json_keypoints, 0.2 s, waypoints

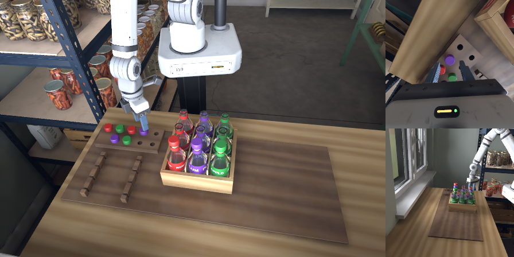R 434 -179 80, 0 0 -100, 84 54 0, 48. Camera 1067 11 702, -69 -1 -73, 4 100 -5
{"arm": {"points": [434.2, -179.1, 199.9, 405.4, -197.5, 79.9, 463.1, -160.7, 79.9]}}

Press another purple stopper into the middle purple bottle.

{"arm": {"points": [434.3, -179.2, 198.1, 405.6, -197.7, 78.1, 463.2, -160.9, 78.1]}}
